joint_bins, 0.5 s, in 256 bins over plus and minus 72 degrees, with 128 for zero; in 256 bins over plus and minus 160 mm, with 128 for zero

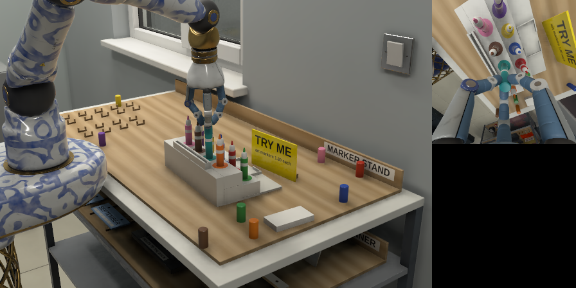R joints 91 40 82 113 139 -65 -112, 415 -185 180, 5 4 -100, 50 -86 -1, 13, tips 0 -12 146, 13 8 145, -14 8 146. Torso joints 583. Base. Camera -270 -1221 612, 53 77 -37, 82 -57 -2

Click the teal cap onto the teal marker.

126 129 125 130 126 131 129 30 128 112 135 148 137 140 109 138 140 128 128 128 128
